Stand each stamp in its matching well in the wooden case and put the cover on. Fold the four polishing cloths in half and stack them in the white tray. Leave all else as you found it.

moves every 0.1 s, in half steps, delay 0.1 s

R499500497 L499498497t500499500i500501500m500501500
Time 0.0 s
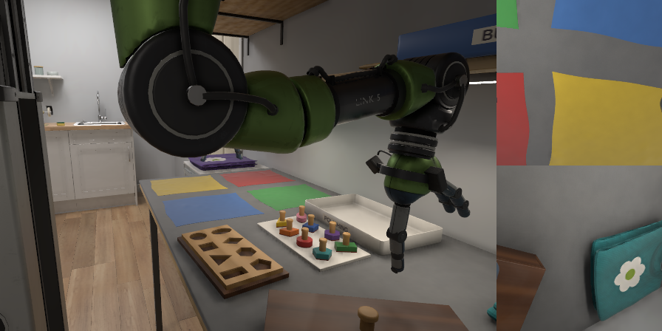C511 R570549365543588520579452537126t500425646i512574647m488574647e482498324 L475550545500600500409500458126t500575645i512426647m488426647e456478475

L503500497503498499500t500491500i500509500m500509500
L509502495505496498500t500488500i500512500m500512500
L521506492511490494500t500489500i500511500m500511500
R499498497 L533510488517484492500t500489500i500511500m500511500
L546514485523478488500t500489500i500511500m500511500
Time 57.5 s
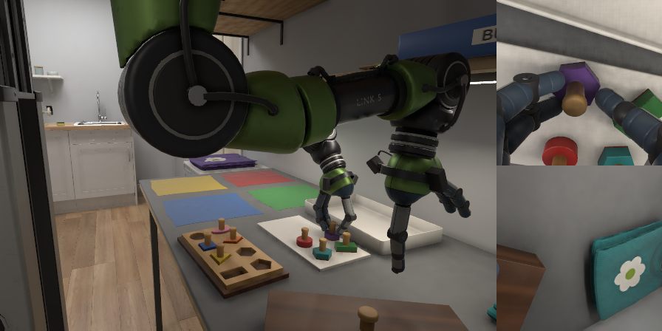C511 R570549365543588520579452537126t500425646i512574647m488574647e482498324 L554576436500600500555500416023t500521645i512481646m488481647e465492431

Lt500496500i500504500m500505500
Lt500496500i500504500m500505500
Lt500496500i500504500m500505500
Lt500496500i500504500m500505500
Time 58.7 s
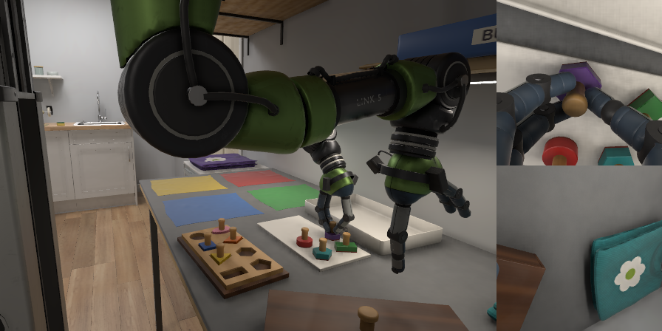C511 R570549365543588520580452537126t500425646i512574647m488574647e482498324 L554576436500600500555500416003t500511644i512489646m488492646e465492431

Lt500492497
hold
hold
hold
hold
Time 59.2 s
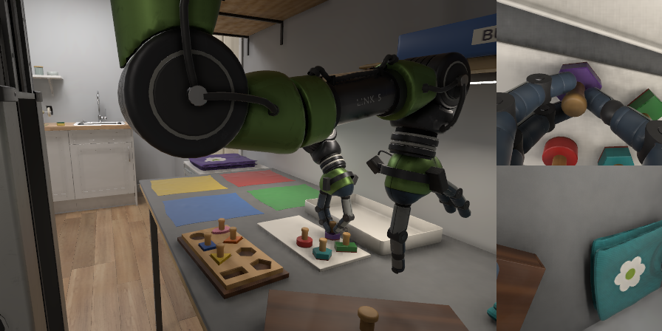C511 R570549365543588520580452537126t500425646i512574647m488574647e482498324 L554576436500600500555500416003t500511644i512489646m488493646e465492431

L498488499
L498474499
L498452499
L496434498
L482424492500502500500
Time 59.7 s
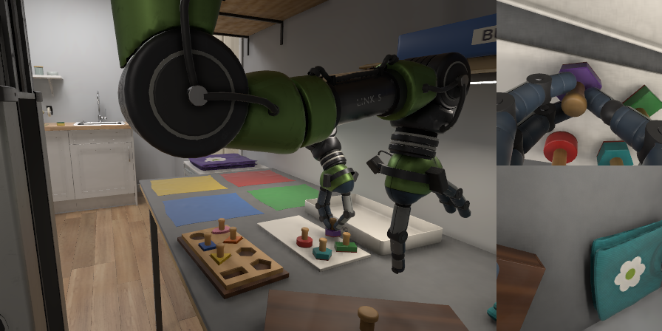C511 R570549365543588520580452537126t500425646i512574647m488574647e482498324 L554571436500600500555500416003t500511644i512489646m488493646e463493430

L465426485500504500500
L442448473502508501500
L423470465502512501500
L413490459502514501500
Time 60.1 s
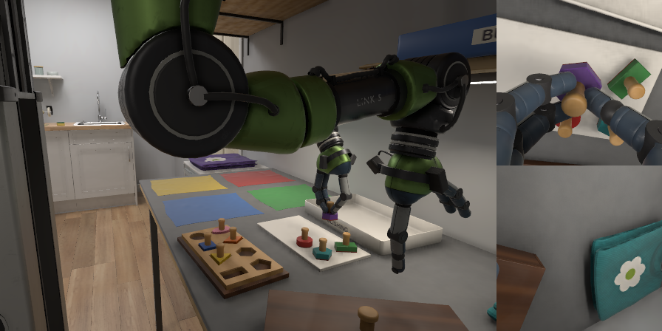C511 R570549365543588520580452537126t500425646i512574647m488574647e482498324 L548561433500600501553500415003t500511644i512489646m488493646e453495427

L408496456502514501500
L408500456502514501500
L407500458502512501500
L408500456502512501500i500509496m500505498
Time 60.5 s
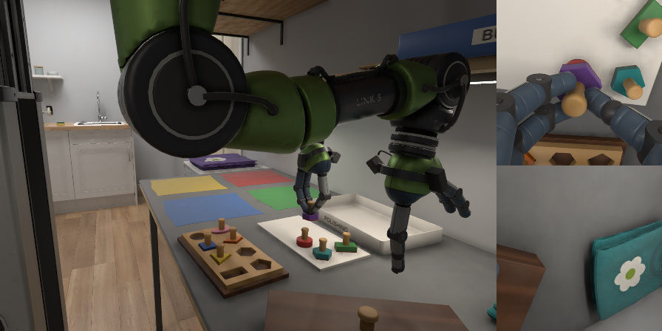C511 R570549365543588520579452537126t500425646i512574647m488574647e482498324 L535560427500600502547501412003t500511644i512489646m488493646e442497424

L408498456504512502500
L408498456504514502500
L408500456504514502500
L407500458502514501500
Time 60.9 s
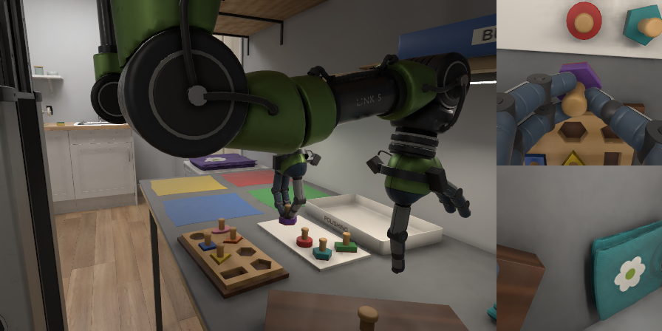C511 R570549365543588520579452537126t500425646i512574647m488574647e482498324 L519560419500600504539504408003t500511644i512489646m488493646e424498421

L408502456502514501500
L409508459502514501500
L417518460502512501500
L438536472
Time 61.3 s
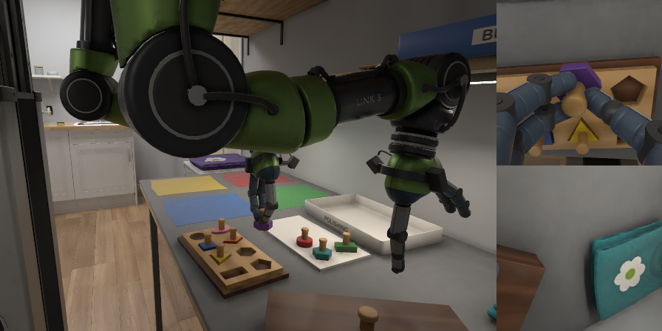C511 R570549365543588520579452537126t500425646i512574647m488574647e482498324 L504561412500600505532505405003t500511644i512489646m488493646e411495421

L464548483
L485548494
L496536498
L498520499
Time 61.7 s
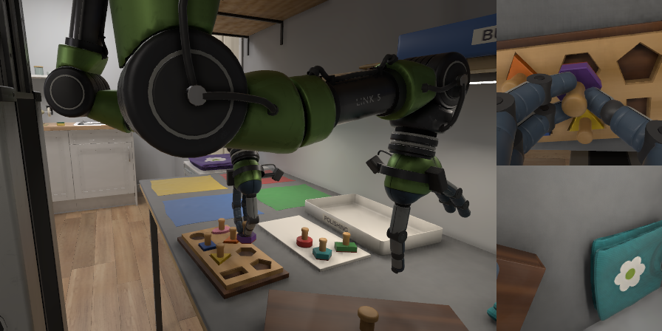C511 R570549365543588520579452537126t500425646i512574647m488574647e482498324 L498568410500600506530506405003t500511644i512489646m488493646e408495422

hold
hold
hold
L498500499500502500500
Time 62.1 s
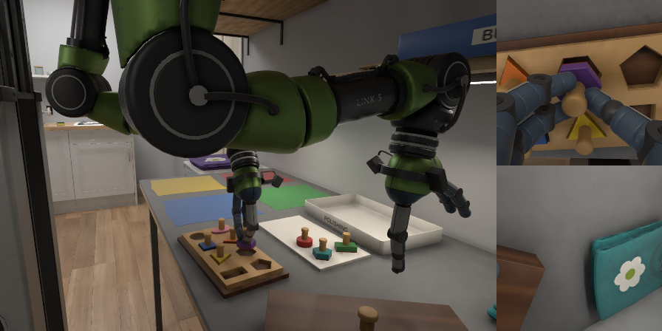C511 R570549365543588520580452537126t500425646i512574647m488574647e482498324 L498570410500600506530505405003t500511644i512489646m488493646e408495422

L498502499
L500504500
L498506499
L498508499497500501500
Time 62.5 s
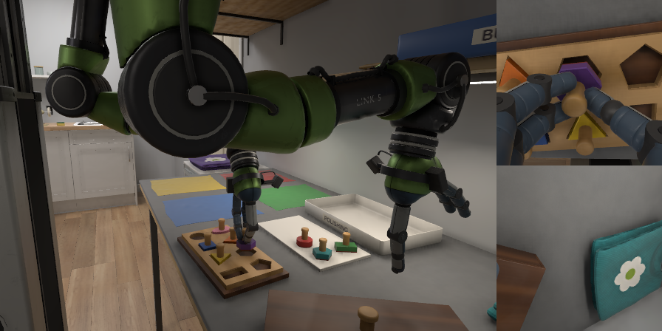C511 R570549365543588520580452537126t500425646i512574647m488574647e482498324 L498570410500600506529505404003t500511644i512489646m488493646e409495422

L498510499
L497510501
L497510501
L498510499
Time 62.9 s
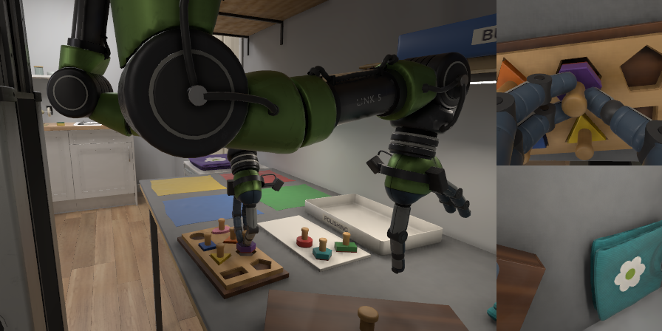C511 R570549365543588520580452537126t500425646i512574647m488574647e482498324 L498572410499600504529504404003t500511644i512489646m488493646e409495422

L498510499
L498508499
L498508499
L498508499
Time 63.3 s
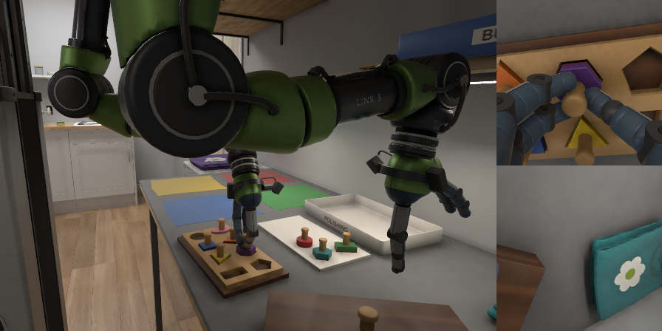C511 R570549365543588520580452537126t500425646i512574647m488574647e482498324 L498573410499600504529504404003t500511644i512489646m488493646e410495422

L498508499
L498506499
L498504499
L498504499
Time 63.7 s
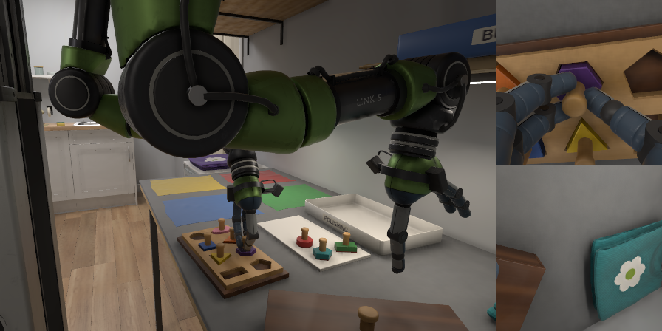C511 R570549365543588520580452537126t500425646i512574647m488574647e482498324 L498575410499600504529504404003t500511644i512489646m488493646e410495422

hold
L498504499
hold
L498498499
hold
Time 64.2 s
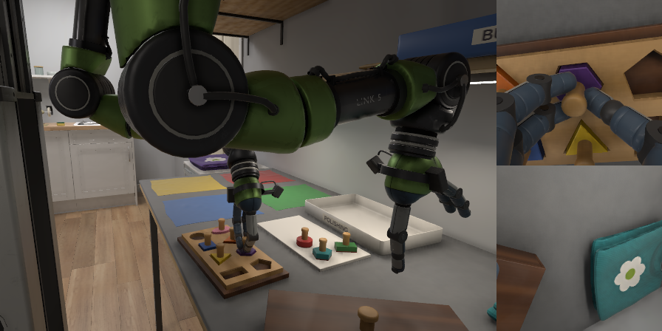C511 R570549365543588520579452537126t500425646i512574647m488574647e482498324 L498575410500600504529504404003t500511644i512489646m488493646e410495422

hold
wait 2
Li500510496m500504499
Lt500493498
L498500499t500497499i500505498m500502499
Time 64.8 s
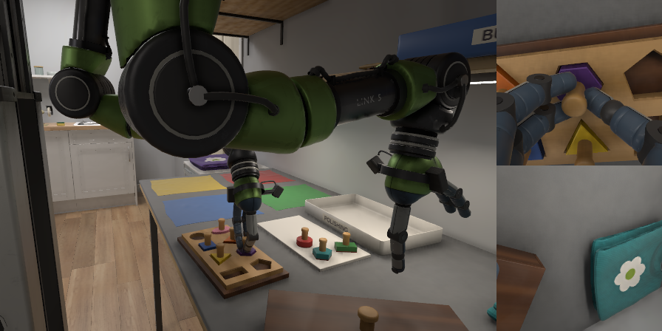C511 R570549365543588520580452537126t500425646i512574647m488574647e482498324 L498575410499600504529504404003t500511644i512489646m488492646e410495422

Lt500500499i500499500m500500499
Lt500502500i500498500m500498500
Lt500503500i500497500m500497500
Lt500504500i500496500m500496500
